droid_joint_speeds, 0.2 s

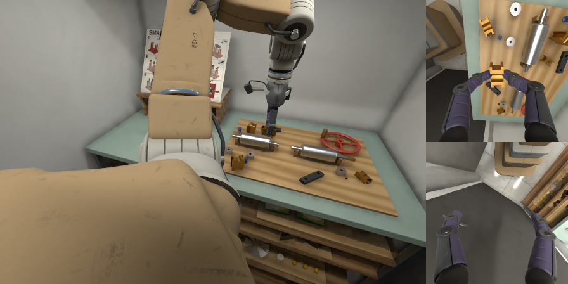R joints 161 17 -127 96 -77 61 65, 347 -216 298, 0 0 -100, 0 100 0, 126, tips 0 -74 146, 0 74 147. L joints -3 131 -1 100 -71 38 -3, 299 539 169, 1 -1 -100, 37 93 0, 17, tips 0 17 145, 0 -16 146. Torso joints 394. Base. Head 80 36. Camera 47 88 479, 14 79 -59, 99 -17 0

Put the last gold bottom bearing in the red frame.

[0.00, -0.01, 0.00, -0.01, 0.00, 0.01, -0.01, 0.00, 0.000, 0.000, 0.000, 0.000, 0.000, 0.000, 0.34, 0.25, -0.76, -0.54, -0.09, 0.41, -0.25, 0.98, 0.000, 0.000, 0.000, 0.000, 0.000, 0.000, -0.001, 0.000, 0.000, 0.00, 0.00, 0.00]
